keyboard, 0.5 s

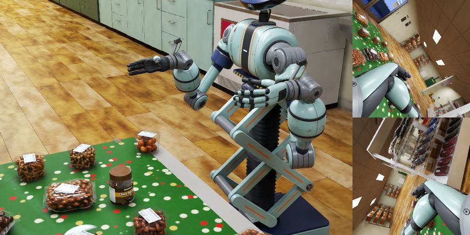R -131 466 1733, -32 -13 -94, -93 22 29, 96, tips 15 -12 123, 21 106 124, 4 106 125, -13 107 122. L 196 423 1309, -95 -5 30, 30 -9 95, 96, tips 15 12 123, 21 -106 124, 4 -106 125, -13 -107 122. Camera 770, 0 37 93, 100 0 0

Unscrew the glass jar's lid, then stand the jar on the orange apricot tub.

L> a87 f75 s12 k1 q12 l11
